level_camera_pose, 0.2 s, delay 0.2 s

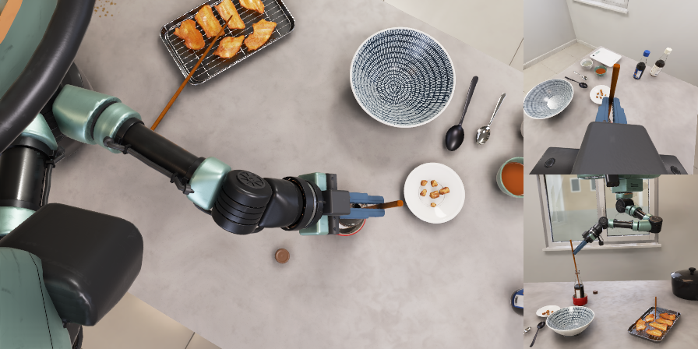R 166 707 70, 79 61 4, 2 3 -100, 7. Camera 1019, -1 99 17, 100 1 0
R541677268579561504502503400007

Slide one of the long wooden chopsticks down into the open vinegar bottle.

R541688268579561504503503400000
